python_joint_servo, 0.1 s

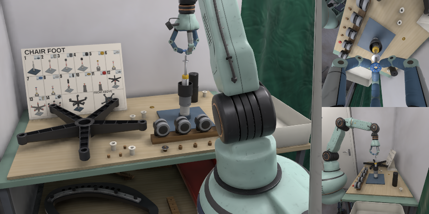R joints 99 24 83 10 75 -10, -71 -522 299, 0 0 -100, -2 -100 0, 20, tips 0 -18 132, 16 9 132, -14 9 132. Torso joints 216. Base. Camera 294 576 581, -21 -89 -40, -97 24 -2
arm.servo_j([1.724, 0.419, 1.452, 0.177, 1.303, -0.183])
arm.gripper.move(0.020)
arm.move_thumb(0.000, -0.018, 0.132)
arm.move_index(0.016, 0.009, 0.132)
arm.move_middle(-0.014, 0.009, 0.132)
torso.move(0.216)
base.move(0.000, 0.000, 0.000)

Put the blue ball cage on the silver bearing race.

arm.servo_j([1.722, 0.422, 1.465, 0.178, 1.287, -0.184])
arm.gripper.move(0.005)
arm.move_thumb(0.000, -0.016, 0.130)
arm.move_index(0.012, 0.007, 0.129)
arm.move_middle(-0.009, 0.008, 0.130)
